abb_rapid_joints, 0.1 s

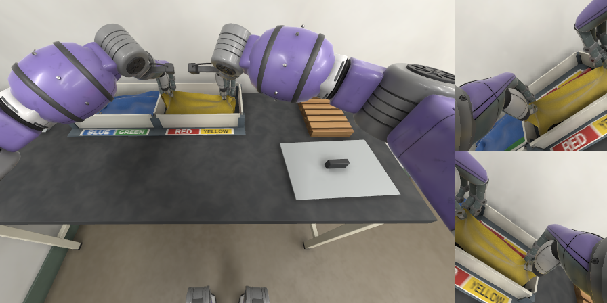R joints 107 17 -83 82 39 -72 67, 647 13 125, 11 1 -99, 99 5 11, 0, tips 15 33 124, 21 47 125, 4 48 126, -13 47 122. L joints 92 42 -62 93 41 -69 46, 647 185 124, 10 0 -99, -99 3 -10, 0, tips 19 -45 122, 22 -58 124, 6 -50 125, -13 -51 122. Torso joints 400. Base. Head 0 54. Camera 169 0 470, 58 0 -81, 0 -100 0
T_ROB_R: MoveAbsJ [106.9,16.9,-82.9,82.1,39.4,-72.5,67.2], vmax, fine, tool0;
T_ROB_R: g_MoveTo 0.0;
T_ROB_R: Set_thumb [15.0,33.1,124.1];
T_ROB_R: Set_index [20.9,47.0,124.5];
T_ROB_R: Set_middle [3.9,47.6,125.5];
T_ROB_R: Set_ring [-12.6,47.2,122.0];
T_ROB_L: MoveAbsJ [92.3,42.2,-61.7,93.1,41.3,-69.0,45.6], vmax, fine, tool0;
T_ROB_L: g_MoveTo 0.0;
T_ROB_L: Set_thumb [18.9,-44.5,122.1];
T_ROB_L: Set_index [22.3,-58.4,124.0];
T_ROB_L: Set_middle [6.5,-49.6,124.7];
T_ROB_L: Set_ring [-12.8,-50.5,122.0];
Set_torso [400.5];
Set_base [0.0,0.0,0.0];
Set_head [0.1,54.4];

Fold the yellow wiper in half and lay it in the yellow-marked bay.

T_ROB_R: MoveAbsJ [106.7,16.7,-82.9,81.4,39.2,-72.1,67.0], vmax, fine, tool0;
T_ROB_R: Set_thumb [19.9,71.8,105.0];
T_ROB_R: Set_index [18.2,25.7,113.2];
T_ROB_R: Set_middle [5.3,35.3,118.3];
T_ROB_R: Set_ring [-12.6,47.6,122.0];
T_ROB_L: MoveAbsJ [92.3,41.7,-61.7,92.2,41.2,-68.5,45.3], vmax, fine, tool0;
T_ROB_L: Set_thumb [20.1,-73.0,105.7];
T_ROB_L: Set_index [19.9,-42.2,116.9];
T_ROB_L: Set_middle [4.5,-38.7,118.6];
Set_base [-0.1,0.0,0.0];
